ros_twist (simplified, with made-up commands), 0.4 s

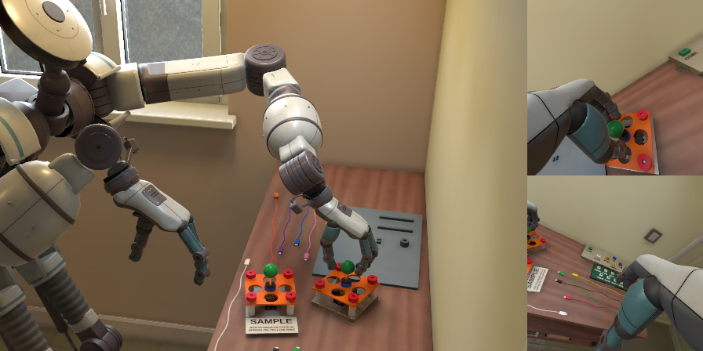R 618 -331 319, 0 0 -100, 100 0 0, 119, tips 21 -14 152, 30 130 154, 6 130 155. L 840 101 110, 1 -1 -100, -97 -23 0, 44, tips 22 -26 153, 34 -90 155, 9 -90 154. Base. Camera 1216 -1279 1059, -35 82 -45, 92 40 1

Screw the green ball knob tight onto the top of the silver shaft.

right_twist: {linear: {x: 0.000, y: 0.000, z: 0.000}, angular: {x: 0.00, y: 0.00, z: 0.00}}
right_gripper: {position: 0.119}
right_thumb: {thumb_x: 0.000, thumb_y: 0.000, thumb_z: 0.000}
right_index: {index_x: 0.000, index_y: 0.000, index_z: 0.000}
right_middle: {middle_x: 0.000, middle_y: 0.000, middle_z: 0.000}
left_twist: {linear: {x: 0.001, y: -0.005, z: 0.000}, angular: {x: 0.01, y: 0.00, z: 1.65}}
left_gripper: {position: 0.044}
left_thumb: {thumb_x: 0.000, thumb_y: 0.000, thumb_z: 0.000}
left_index: {index_x: 0.000, index_y: 0.000, index_z: 0.000}
left_middle: {middle_x: 0.000, middle_y: 0.000, middle_z: 0.000}
cmd_vel: {linear: {x: 0.000, y: 0.000}, angular: {z: 0.000}}
